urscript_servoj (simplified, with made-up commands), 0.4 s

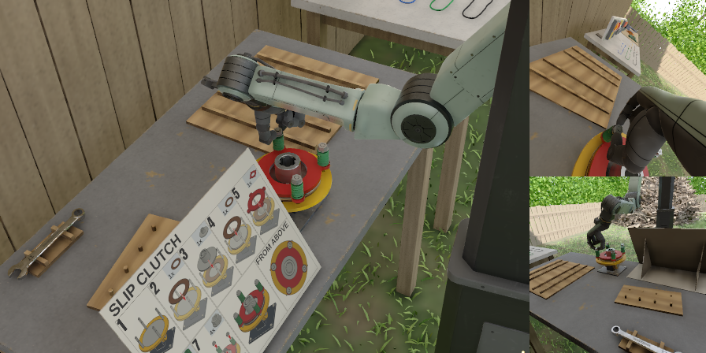R joints -88 28 67 -36 -103 100, 222 547 143, 0 0 -100, 95 -31 0, 8, tips 21 36 129, 24 73 131, 8 54 76, -13 51 67. Torso joints 833. Base. Camera -866 82 1149, 66 31 -69, 37 -93 -6
servoj([-1.5365, 0.4842, 1.1628, -0.6357, -1.7968, 1.7503])
rq_move(237)
set_thumb([0.021, 0.036, 0.129])
set_index([0.024, 0.073, 0.131])
set_middle([0.008, 0.054, 0.076])
set_ring([-0.013, 0.051, 0.067])
set_torso([0.833])
set_base([0.000, 0.000, 0.0000])

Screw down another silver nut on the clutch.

servoj([-1.4991, 0.2837, 1.4722, -0.5888, -1.4927, 1.1496])
rq_move(226)
set_thumb([0.022, 0.034, 0.129])
set_index([0.023, 0.078, 0.131])
set_middle([0.008, 0.052, 0.086])
set_ring([-0.013, 0.050, 0.076])
set_base([0.000, 0.000, 0.0002])
